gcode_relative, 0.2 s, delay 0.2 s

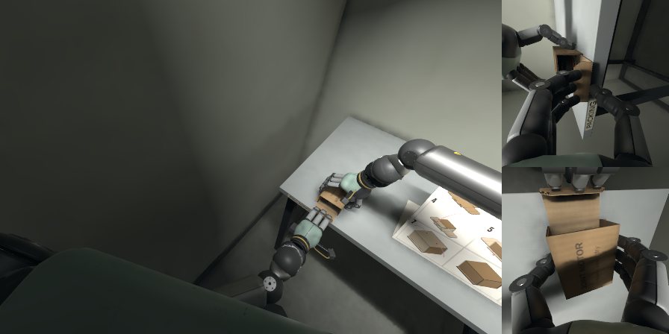R 585 -170 36, 14 28 -95, 39 86 32, 85, tips 0 -54 144, 23 49 147, 0 49 146, -23 49 146. L 488 -124 16, 84 -40 -36, -33 15 -93, 19, tips 0 16 144, 23 -14 146, 0 -21 147, -23 -14 146. Base. Camera 126 20 687, 60 18 -78, 28 -96 0

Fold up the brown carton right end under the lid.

T1 G91 G1 X0.0 Y0.0 Z0.0 A0.0 B0.0 C0.0 S70.6
T2 G91 G1 X7.4 Y-3.5 Z5.9 A0.8 B0.6 C0.0 S10.0
T2 M100 (middle) 0.0 1.5 -0.3
T2 M100 (ring) 0.0 -1.3 0.7
